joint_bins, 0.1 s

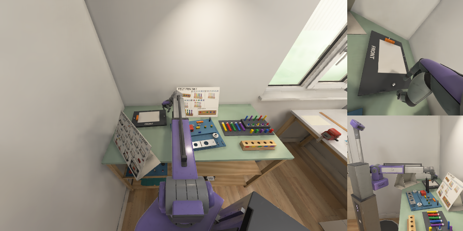R joints 48 86 210 34 -68 -66, 620 -475 935, 0 0 -100, 98 18 0, 13, tips 15 25 122, 15 69 123, 7 37 87, -9 31 78, -18 32 70. Torso joints 683. Base. Head -49 44. Camera 11 107 1667, 48 -54 -69, -75 -66 0

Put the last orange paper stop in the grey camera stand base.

134 128 123 126 130 132 34 128 128 128 128 128 128 128 128 128 128 128 128 128 128 128 128 128 128 128 128 128
